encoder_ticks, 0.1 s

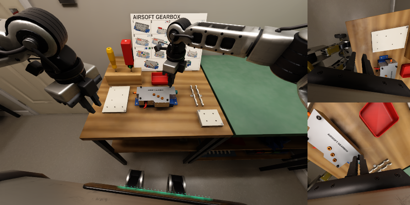R joints 90 13 -95 73 -88 86 -7, 504 -31 95, 0 0 -100, 92 -39 0, 8. L joints 87 65 -77 137 -84 98 -34, 300 220 152, 0 0 -100, 96 -27 0, 19. Torso joints 369. Base. Head 6 52. Camera 115 8 435, 61 6 -79, 11 -99 0
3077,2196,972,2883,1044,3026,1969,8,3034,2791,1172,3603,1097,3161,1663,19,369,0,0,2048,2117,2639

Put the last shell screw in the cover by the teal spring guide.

3073,2196,970,2883,1041,3023,1969,0,3034,2791,1172,3603,1097,3161,1663,20,369,0,0,2048,2116,2639
